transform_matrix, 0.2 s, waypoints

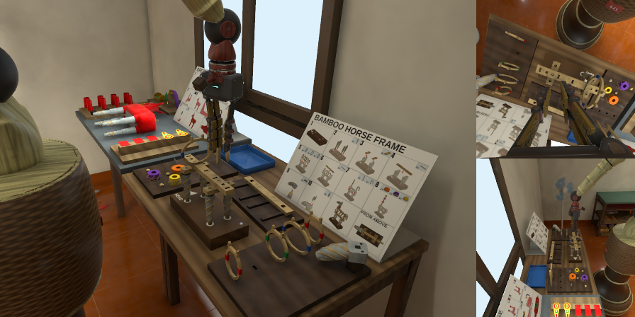R 507 -93 984, 0 1 -100, -43 90 1, 22. Base. Camera 109 -818 1320, 48 77 -42, 86 -52 2
matrix: -0.902 -0.432 -0.001 0.507 -0.432 0.902 0.013 -0.093 -0.004 0.012 -1.000 0.984; gripper: 0.022
base: 0.000 0.000 0.000

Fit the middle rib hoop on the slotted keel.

matrix: -0.814 -0.581 0.003 0.514 -0.581 0.814 0.007 -0.122 -0.006 0.003 -1.000 0.970
